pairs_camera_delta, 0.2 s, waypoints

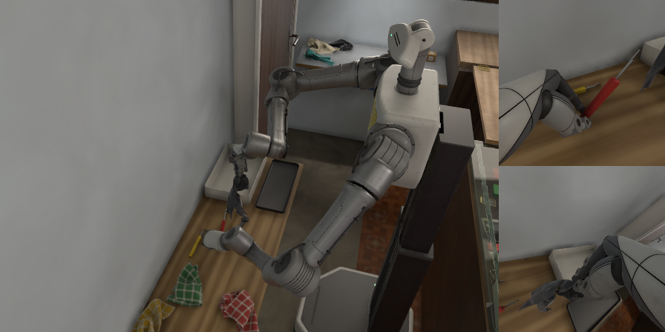R -38 20 1659, -1 75 66, -40 -61 69, 0, tips 17 41 135, 25 53 135, 6 53 136, -11 51 132. L -117 293 1691, 10 41 91, 96 20 -19, 0, tips 16 -37 134, 17 -59 136, 7 -48 68, -11 -46 60. Base. Camera 1371, 1 -75 -66

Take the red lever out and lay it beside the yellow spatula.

R: position x=+0 y=+0 z=+0 grip=+1 thumb thumb_x=+3 thumb_y=+24 thumb_z=-9 index index_x=-3 index_y=-12 index_z=-5 middle middle_x=-1 middle_y=-8 middle_z=-4 ring ring_x=+0 ring_y=+0 ring_z=+0 | L: position x=-14 y=+8 z=-15 rotation rx=-7.4 ry=-2.0 rz=+2.2 grip=-1 thumb thumb_x=+1 thumb_y=-24 thumb_z=-9 index index_x=+4 index_y=+24 index_z=-11 middle middle_x=+0 middle_y=+0 middle_z=+0 ring ring_x=+0 ring_y=+0 ring_z=+0 | base forward=+0 left=+0 turn_left=+0.0
